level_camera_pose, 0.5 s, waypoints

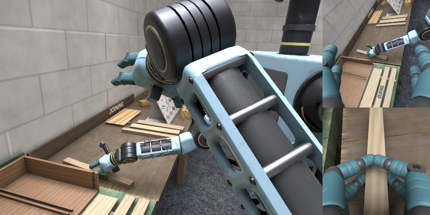R -272 562 820, -74 58 34, 42 0 91, 0, tips 19 -8 125, 19 2 123, -19 22 130, -19 -21 131. L -16 85 412, -19 40 90, 95 32 5, 112, tips 19 66 131, 19 -66 131, -19 -66 131, -19 66 131. Base. Camera 1376, 1 31 95, 100 -4 0
R432641455426558534542500591000t500500500i500500500m500500500r500500500 L496521353481540590595532505112t500500500i500500500m500500500r500500500 B500500500

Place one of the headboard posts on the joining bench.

R432640455426558534542500591021t500484505i500520507m500495499r500505499
